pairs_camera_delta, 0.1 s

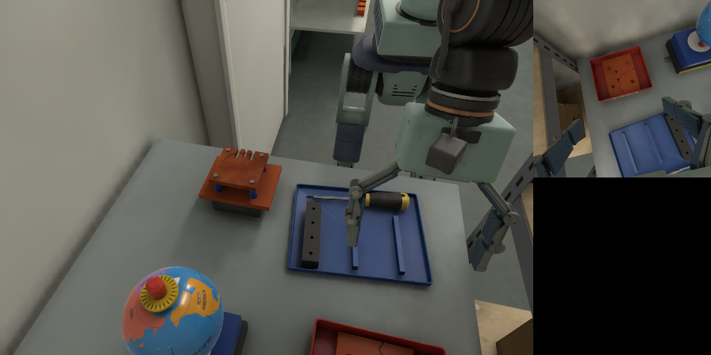R 184 95 443, -6 88 46, -97 -16 19, 138. Base. Camera 589, -3 -66 -75

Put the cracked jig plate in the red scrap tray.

done
